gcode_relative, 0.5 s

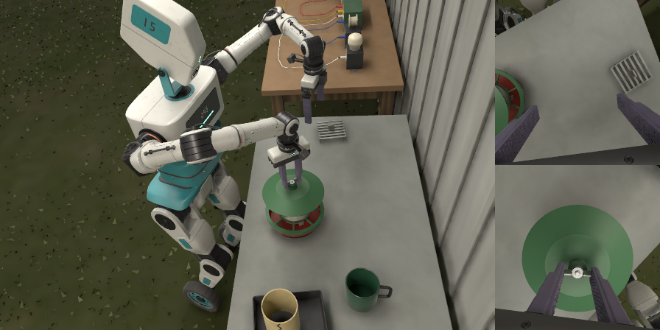R 455 -21 980, 0 0 -100, -66 -75 0, 41. L 436 279 1059, 0 0 -100, 0 100 0, 128. Base. Camera 854 -876 2049, -39 59 -71, 90 42 -14

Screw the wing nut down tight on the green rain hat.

T1 G91 G1 X0.0 Y0.1 Z-0.3 A-0.1 B0.0 C-3.2 S55.6
T2 G91 G1 X0.0 Y0.0 Z0.0 A0.0 B0.0 C0.0 S128.0
